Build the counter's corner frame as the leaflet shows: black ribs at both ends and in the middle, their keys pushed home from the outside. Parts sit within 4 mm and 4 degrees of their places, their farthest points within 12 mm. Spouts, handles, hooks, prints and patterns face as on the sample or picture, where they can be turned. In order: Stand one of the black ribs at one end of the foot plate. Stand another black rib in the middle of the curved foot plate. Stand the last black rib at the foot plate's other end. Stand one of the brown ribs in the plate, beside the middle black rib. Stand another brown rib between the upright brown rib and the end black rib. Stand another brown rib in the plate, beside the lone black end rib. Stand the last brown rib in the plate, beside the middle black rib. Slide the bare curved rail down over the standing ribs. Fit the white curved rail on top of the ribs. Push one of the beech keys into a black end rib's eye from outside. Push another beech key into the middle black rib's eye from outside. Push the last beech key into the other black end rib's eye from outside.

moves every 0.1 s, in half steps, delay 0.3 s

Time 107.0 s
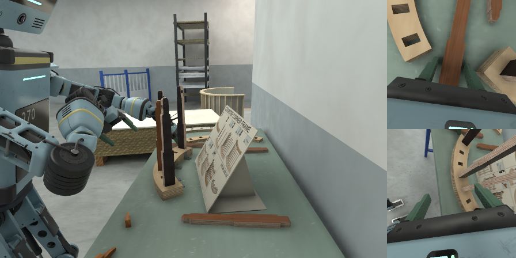C516 R427573482544574551586448500100e423561385 L481615576557582496493500400044e375549582

L500502500499500502490
R498498499500500500460 L500500500500500500490
R492490497504498505460 L499494502
R482476494506496512460 L497486500
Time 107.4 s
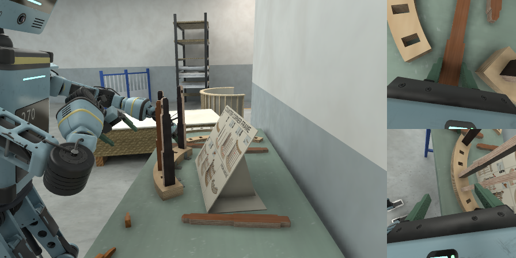C516 R427573482544574551586448500100e423561385 L481615576557582496493500400039e375549582

R466456489512492521500 L494468501
R449438484517488530500 L492452501498500499500
R440426480520486537460 L485438506492502497500
R438418479519486542473 L480428510488504493500
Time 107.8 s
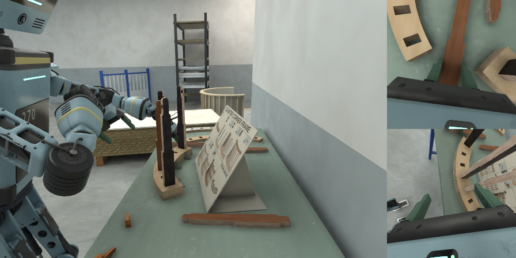C516 R423567480536575556590456501098e423560383 L480612576557582496493500400039e374547583

R452412484519490544500 L474418518481504488500
R473410490516498545500 L469414522475506484500
R504408498515510544500 L466410522470508483500
R530408507512520544500 L466410519469508482500
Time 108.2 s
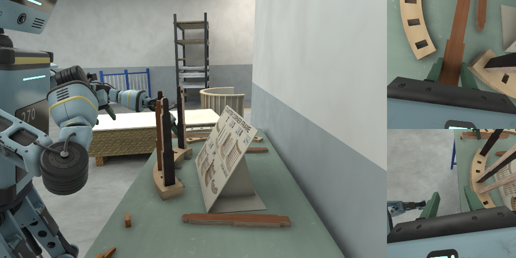C516 R412552476511573567598481505056e423558380 L476599577560579490491494401039e369543588

R546412512509526544500 L465418504467512478500
R555416514506530542500 L466424489466516472500
R558430519504534538500 L466434469464518468500
R562446527499540534500 L466440455464520465500
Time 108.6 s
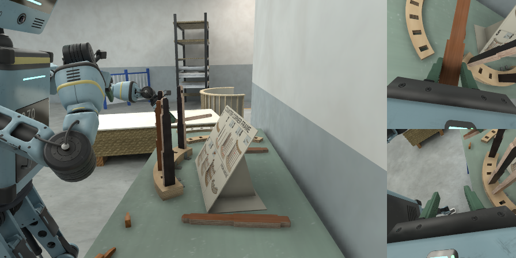C516 R416530477493566575598519492056e428550384 L467577581570563467481472406039e352538597

R569462532496548529500 L467444448463522462500
R569472534494552525500 L466444445464522461500
R571478536495554524500 L463446442464522461500
R569478534498554523500 L462444444466522462500
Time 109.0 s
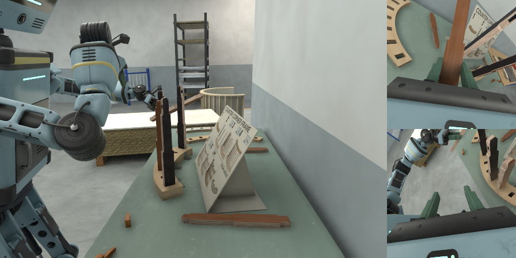C516 R428518481497565576585541469056e431543389 L461565574576536446461458418039e344540599

R564482531500550520500 L463454440476522465500e489542484
R558484529500546517500 L464466431487520468500
R542488521500534513500 L467480418502518474500
R526492512502520507500 L468494406516516479500
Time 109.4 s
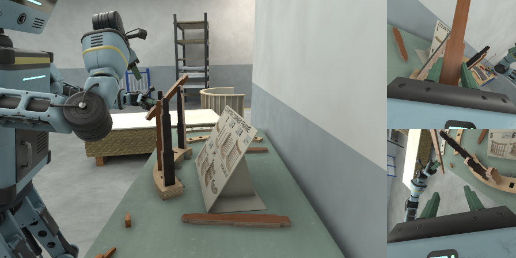C516 R444512490516569571553554435056e434531398 L452552559569496427433457439039e337551596

R512496504500510503500 L470502397524516481500
R503498500500504500500 L470506397526514482500
L471506406525514484500
L474506421522512484500
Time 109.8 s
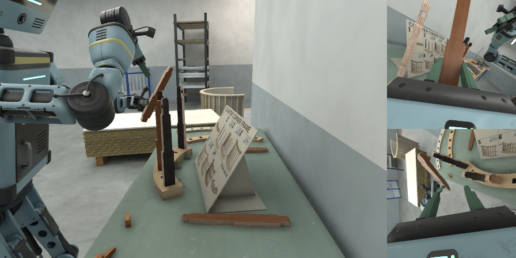C516 R451510493523570568537558428056e434527402 L446550542559491420421472445039e336555594

L483504442516508489500
L491502466509506494500
L495500484
hold
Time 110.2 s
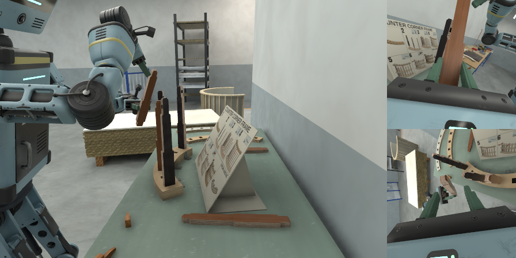C516 R451510493524570567537558427056e434527402 L440551523550499414414492450039e339555594

hold
hold
hold
R501508506
R504516511
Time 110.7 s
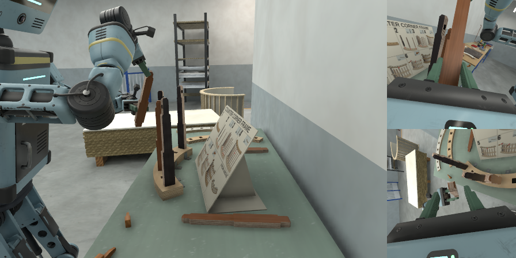C516 R451510493524570568537558427056e434527402 L439552520549501413413494451039e340555594

R507524520
R508530526
R510534527
R508528526502500501500 L500500500
R507520520
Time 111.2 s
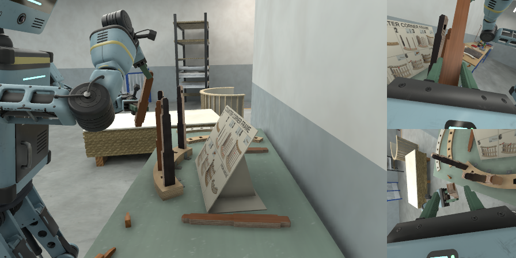C516 R452514496524570568537558427056e434530404 L439552520549501413413494451039e340555594

R505514514
hold
hold
R501500498500500500460
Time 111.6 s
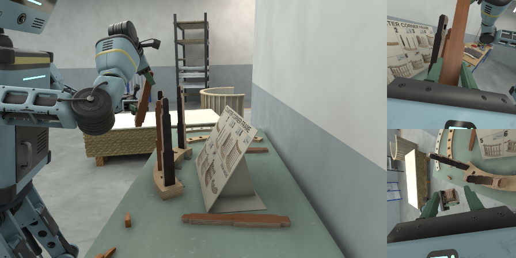C516 R454520501524570568537558427056e433532406 L439552520549501413413494451039e340555594

R501500498500500500460
R500500500500500500460
R500500500500500500460
hold
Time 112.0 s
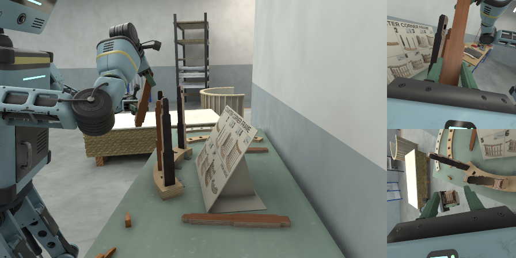C516 R454520502524569568537558428055e433532406 L439552520549501413413494451039e340555594

hold
hold
hold
L500500500498500499523
